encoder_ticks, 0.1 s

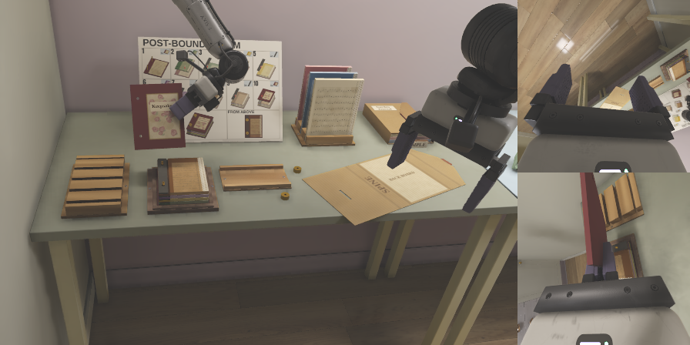R joints -3 61 -84 107 -43 -84 -5, 169 -420 182, 68 -47 -57, -73 -51 -45, 3. L joints 39 39 -52 110 55 -92 -139, 473 183 389, 9 -14 -99, -24 -96 12, 94. Torso joints 759. Base. Camera 1021 177 693, -77 -33 -54, -45 89 9
2017,2747,1087,3266,1563,1090,1991,3,2492,2497,1452,3301,2678,1001,464,94,759,0,0,2048

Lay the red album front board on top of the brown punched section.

2003,2726,1095,3238,1494,1103,2103,4,2492,2497,1452,3301,2678,1002,464,94,759,0,0,2048
